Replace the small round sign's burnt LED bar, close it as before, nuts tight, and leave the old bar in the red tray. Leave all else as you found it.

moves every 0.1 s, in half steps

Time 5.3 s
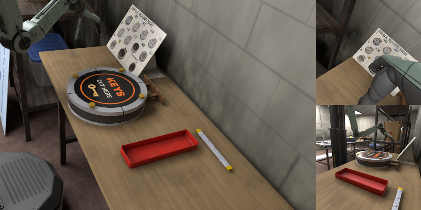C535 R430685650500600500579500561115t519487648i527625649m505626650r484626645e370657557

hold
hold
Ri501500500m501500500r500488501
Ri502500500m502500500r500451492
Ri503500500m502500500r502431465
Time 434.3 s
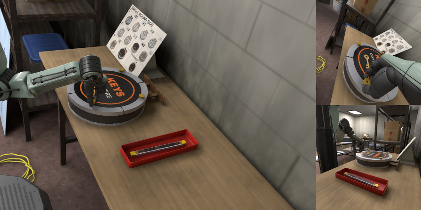C535 R456695519501600500509500600017t519538649i531574650m508573649r487551567e379669492

R498508503
R499510502
R500510500
R500510500
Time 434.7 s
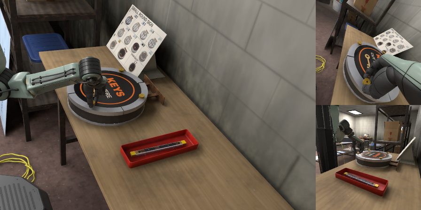C535 R456697520501600500509500600017t519538649i531574650m508573649r487551567e377669492

R500510500
R500510500
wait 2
R500500500
hold
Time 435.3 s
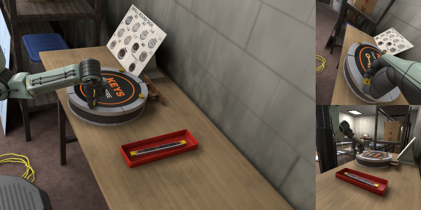C535 R456699520501600500509500600017t519538649i531574650m508573649r487551567e377669492

hold
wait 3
R497500501500520500500
R497502501500542500500
R497502501500564500500
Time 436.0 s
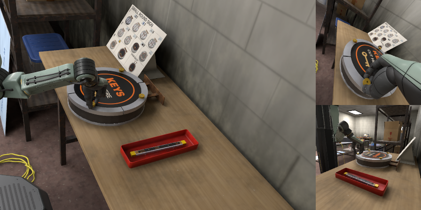C535 R456699520500600500530500595017t519538649i531574650m508573649r487551567e373670492

R497502501500580500500
R497502501500580500500
R499502502498574499500
R499502502498570499500
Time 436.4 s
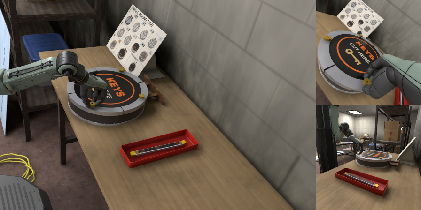C535 R456699520500600499573501568017t518538649i531574650m508574649r487551567e357671493

R497502501501564498500
R499502502501560498500
R499500502498550499500t504512497r500501500
R499500502498526499500
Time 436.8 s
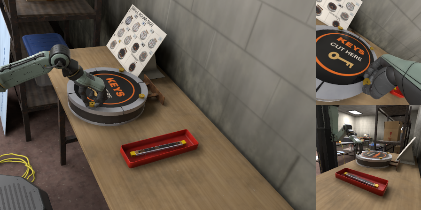C535 R456699520500600500596500528017t519538649i531574650m508574649r487552567e349670490

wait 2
Rt503510498i499494498m499496499
Rt501504499i500498499m500499499
R499502502t500499500i500501500m501500500
Rm501501500
Rt500499500i500501500m500501500
Rm500501500
